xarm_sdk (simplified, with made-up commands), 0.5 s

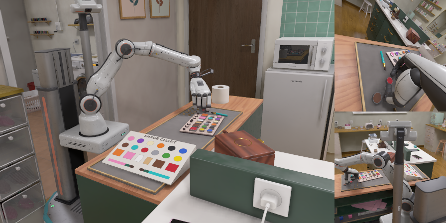R 622 314 14, 0 0 -100, 62 -79 0, 16, tips 24 40 155, 24 93 157, 9 62 105, -14 57 94, -30 55 84. Base. Camera 1099 -1121 535, -42 85 -33, 90 43 -4
arm.set_servo_cartesian([622.5, 314.0, 14.0, -180.0, -0.2, 38.0])
arm.set_gripper_position(100)
arm.move_thumb(24.3, 40.1, 154.6)
arm.move_index(24.2, 93.2, 156.6)
arm.move_middle(8.9, 61.7, 105.4)
arm.move_ring(-14.2, 56.9, 93.8)
arm.move_little(-30.3, 55.4, 84.4)
base.move(0.0, 0.0, 0.0)

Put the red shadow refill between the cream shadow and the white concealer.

arm.set_servo_cartesian([622.9, 313.2, 3.6, -180.0, -0.2, 38.0])
arm.set_gripper_position(52)
arm.move_thumb(24.3, 45.1, 154.6)
arm.move_index(25.2, 88.0, 156.6)
arm.move_middle(8.8, 62.3, 105.4)
arm.move_ring(-14.6, 57.1, 93.6)
arm.move_little(-29.9, 55.4, 84.3)
